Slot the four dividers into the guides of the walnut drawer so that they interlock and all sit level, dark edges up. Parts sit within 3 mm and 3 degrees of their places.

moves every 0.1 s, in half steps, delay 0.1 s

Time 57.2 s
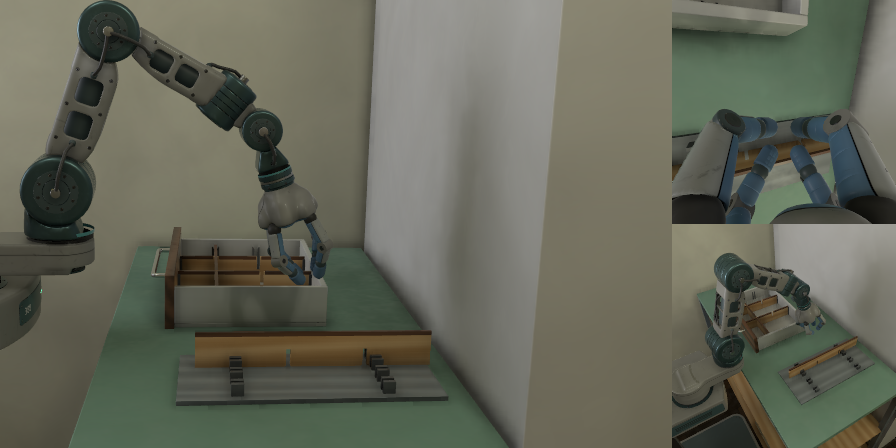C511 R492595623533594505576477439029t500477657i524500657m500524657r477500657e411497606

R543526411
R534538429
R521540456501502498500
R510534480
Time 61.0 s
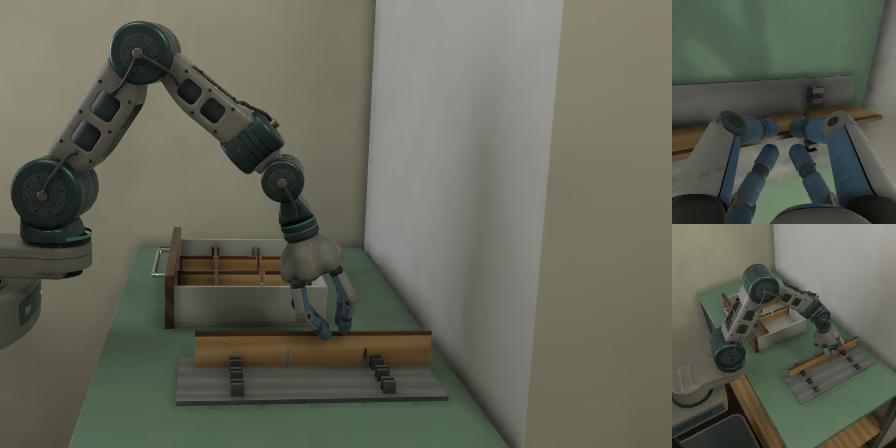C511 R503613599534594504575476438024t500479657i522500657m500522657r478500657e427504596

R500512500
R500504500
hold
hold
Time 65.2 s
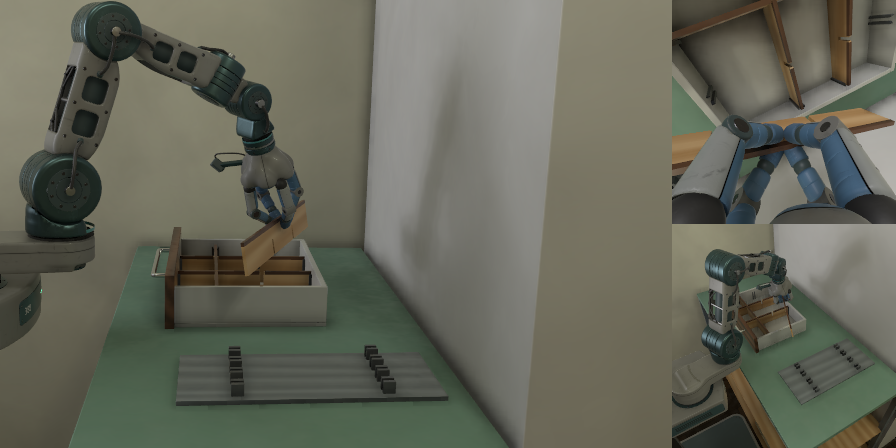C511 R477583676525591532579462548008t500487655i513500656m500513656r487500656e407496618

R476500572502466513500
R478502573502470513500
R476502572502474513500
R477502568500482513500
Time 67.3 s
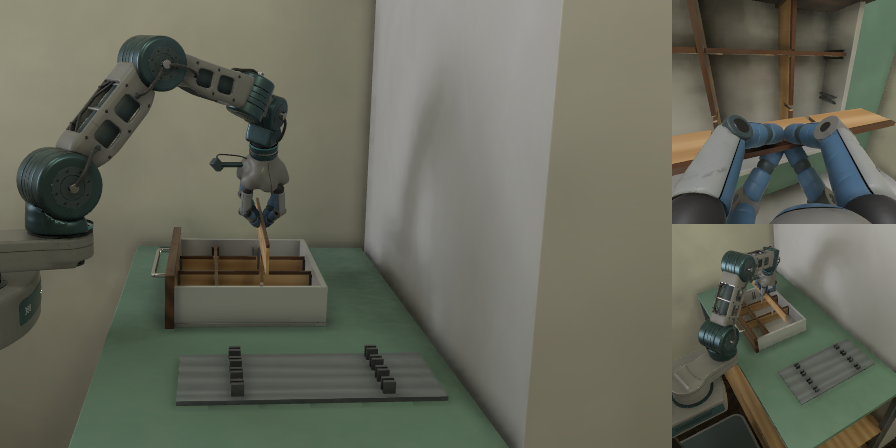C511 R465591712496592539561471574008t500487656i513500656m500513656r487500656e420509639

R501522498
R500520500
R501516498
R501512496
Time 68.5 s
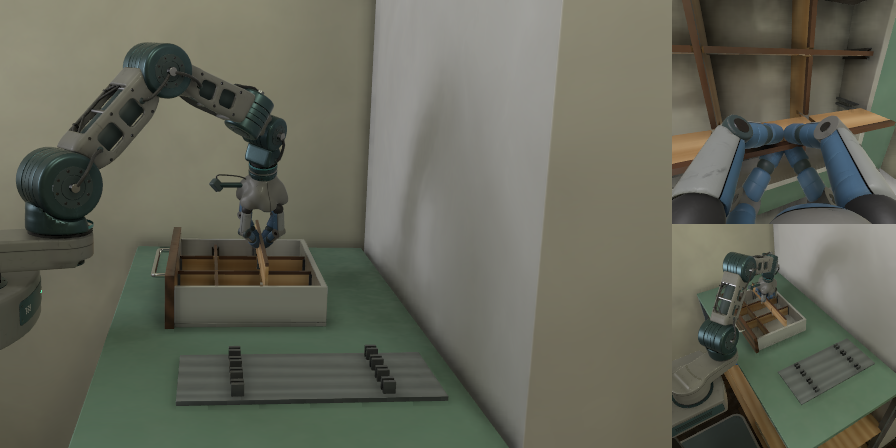C511 R465603712497594535561474575008t500487656i513500656m500513656r487500656e422512642

R500524500
R501524498
R500524500
R498524499
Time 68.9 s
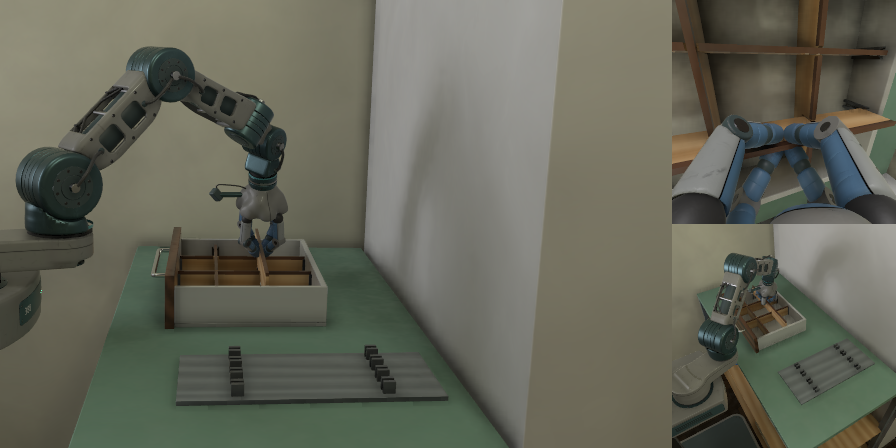C511 R465607712497594534561475575008t500487656i513500656m500513656r487500656e423514644

R500522500
R501524498
R501524498
R500520500
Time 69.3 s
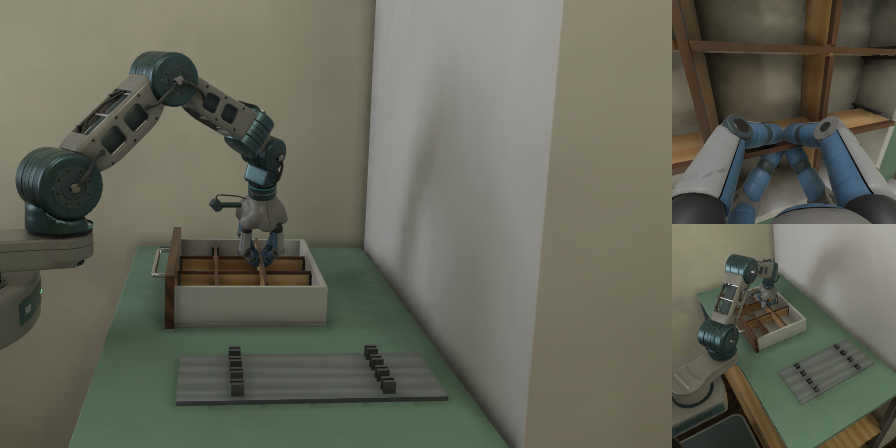C511 R465613712497594534561475575008t500487656i513500656m500513656r487500656e424516645

R498514499
R498512499
R500508500
hold
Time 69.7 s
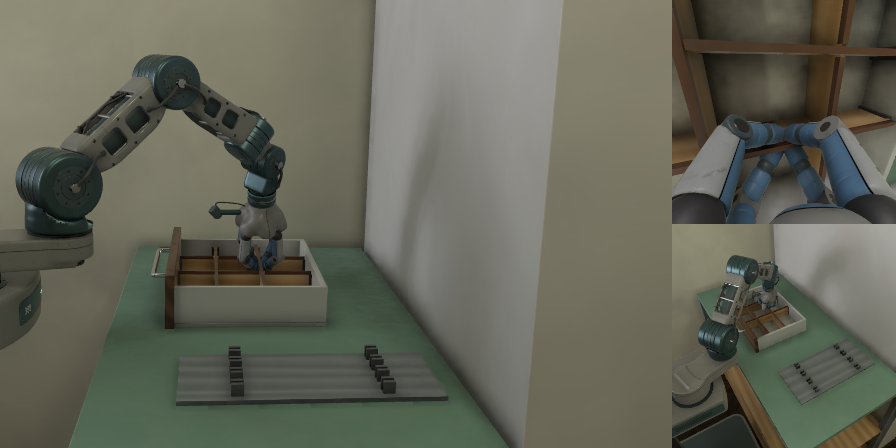C511 R464617712497594534560475575008t500487656i513500656m500513656r487500656e425517646

Ri470499478m501472480r528499480
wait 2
Rt500508496i484499491m501485492r515499492
Rt500501500i501500500m500500501r499500500
Rt500498500i502500500m500502500r498500500
Rt500496500i504500500m500504500r496500500
Rt500489500i511500500m500512499r489500500
Rt500477500i526500499m500526499r474500499
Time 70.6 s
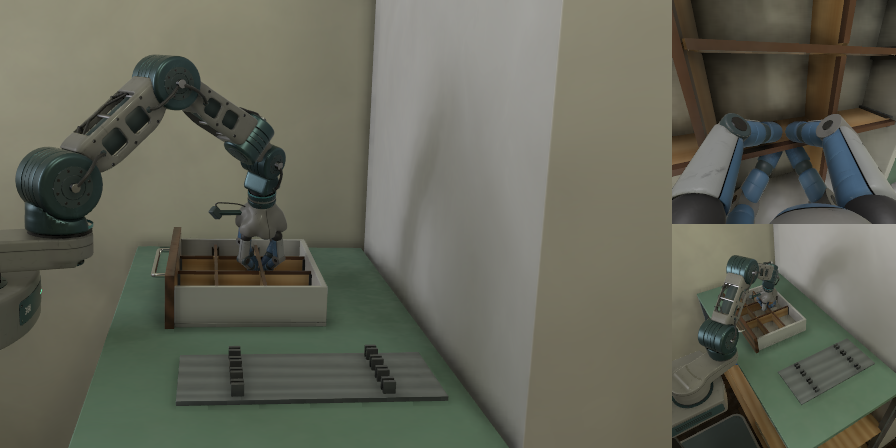C511 R465617712497594534561475575015t500483656i517500657m500517657r483500657e425517646

Rt500476501i528500500m500528500r472500500
Ri519500500m500519500r481500500
Ri508500501m500508501r492500501
hold
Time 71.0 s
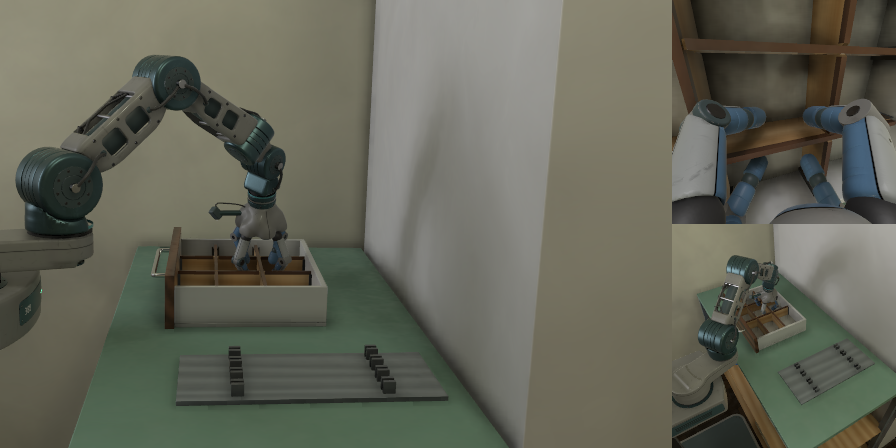C511 R464617712497594534561475575064t500459657i542500657m500542657r458500657e425517646

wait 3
R500498500
R500488500
R500470500
R500444500501500498500
R499418498499502496500
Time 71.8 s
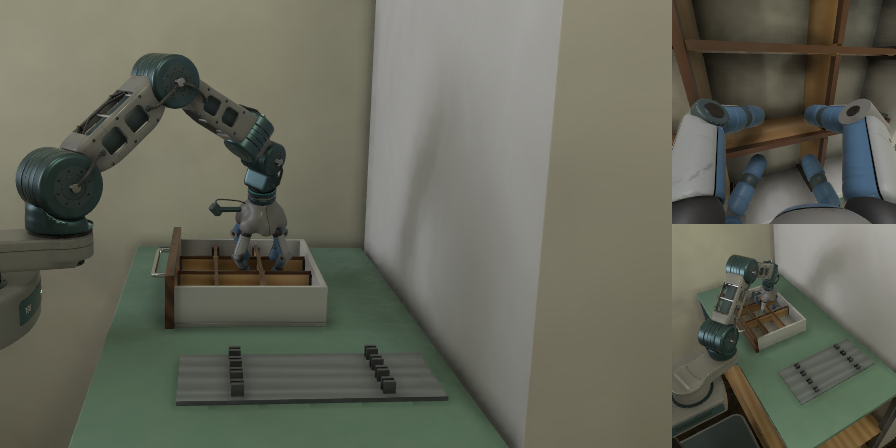C511 R465615712497594534561475575067t500457657i544500658m500544658r457500658e425516646

R492402493498504491500
R481396486499506483500
R466402473499508477500
R450414458497510474500
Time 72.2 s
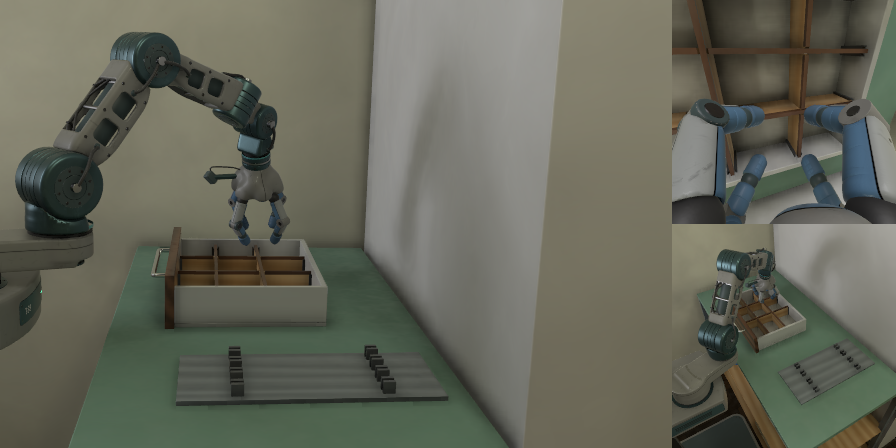C511 R463594711505594534561470574067t500457657i544500658m500544658r457500658e415506640

R440430449497508476500
R437446446496508478500
R446462450497506482500
R460474465498504491500
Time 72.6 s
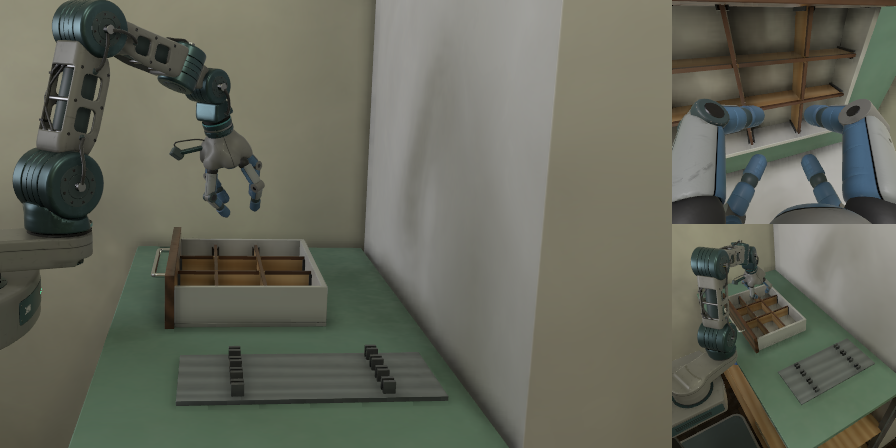C511 R452578700524591532559460570067t500457657i544500658m500544658r457500658e394494626

R479488481
R492498491
hold
R500500500
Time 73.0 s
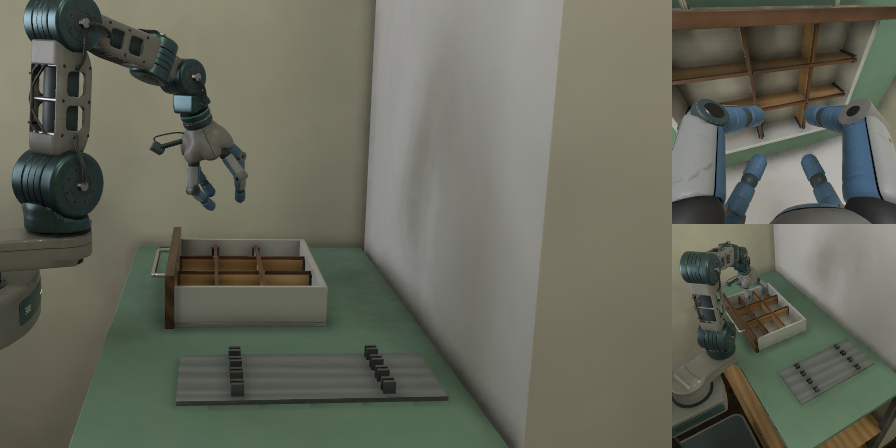C511 R446574695529590532558457569067t500457657i544500658m500544658r457500658e388493619

hold
hold
hold
hold
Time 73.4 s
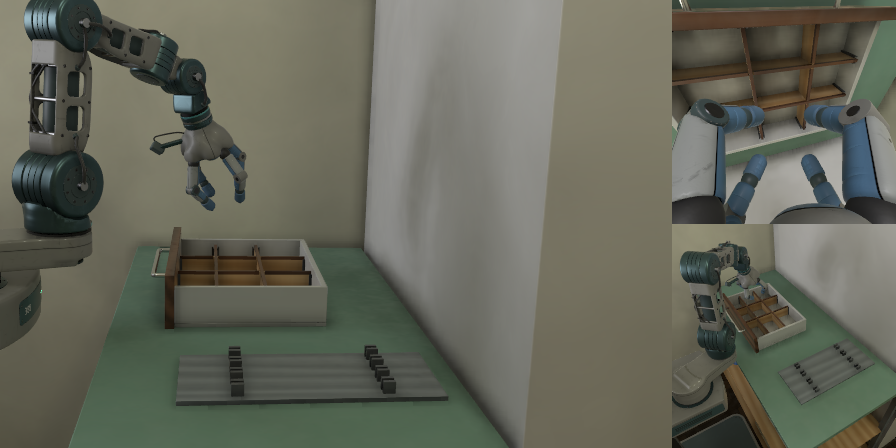C511 R446574695528591531558458569067t500457657i544500658m500544658r457500658e388493619

hold
hold
hold
hold
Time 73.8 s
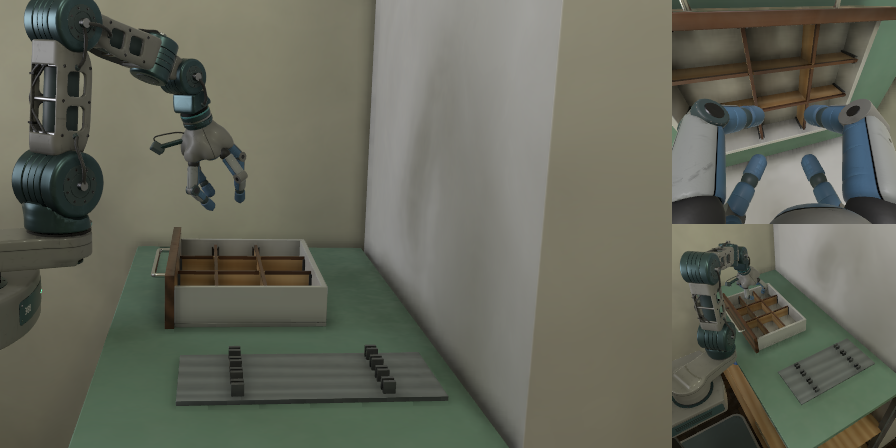C511 R446574695528591531558458569067t500457657i544500658m500544658r457500658e388493619

done
